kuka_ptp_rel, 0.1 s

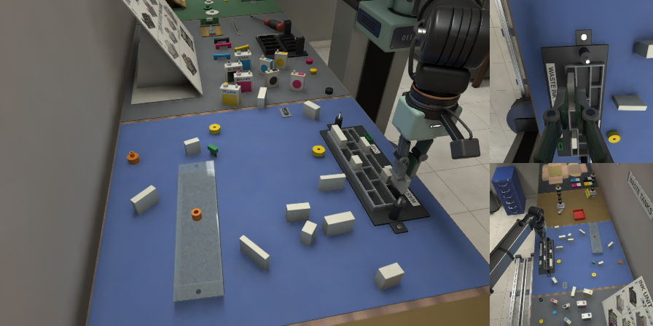R joints 31 95 157 166 0 -95 -31, 719 -401 79, 0 0 -100, 0 -100 0, 7. Torso joints 567. Base. Camera 1093 -734 480, -74 11 -66, 17 98 -2

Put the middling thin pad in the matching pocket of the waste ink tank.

PTP_REL {A1 -0.01, A2 -0.39, A3 -0.4, A4 -0.4, A5 0.00, A6 0.39, A7 0.01}
GRIP(5.3)
